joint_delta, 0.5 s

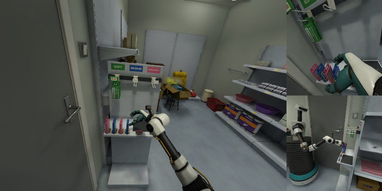R joints 31 38 103 45 -55 61, 647 -344 165, 50 66 -56, 83 -56 7, 76, tips 15 1 124, 24 92 125, 7 92 125, -10 40 66, -21 39 59. Torso joints 206. Base. Head -35 16. Camera 158 -58 602, 73 -54 -41, -56 -82 10

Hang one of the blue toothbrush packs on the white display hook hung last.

R538508220890650187499t500500500i500500500m500500500r500500500l500500499 B500500500 E501500
